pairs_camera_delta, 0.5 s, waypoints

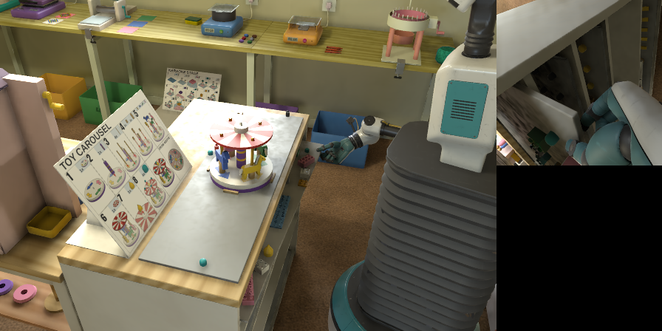R 279 -54 1737, -89 7 -46, -29 69 66, 0, tips 16 38 123, 16 56 126, 6 45 63, -10 42 56, -22 41 51. Base. Camera 1652, 0 -81 -58

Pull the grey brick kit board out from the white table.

position x=+34 y=+3 z=-3 rotation rx=+0.1 ry=-0.2 rz=+0.2 thumb thumb_x=+4 thumb_y=+34 thumb_z=-19 index index_x=+9 index_y=-40 index_z=-25 middle middle_x=+0 middle_y=+0 middle_z=+0 ring ring_x=-1 ring_y=+1 ring_z=-1 little little_x=+0 little_y=+1 little_z=-1 | base forward=+0 left=+0 turn_left=+0.0
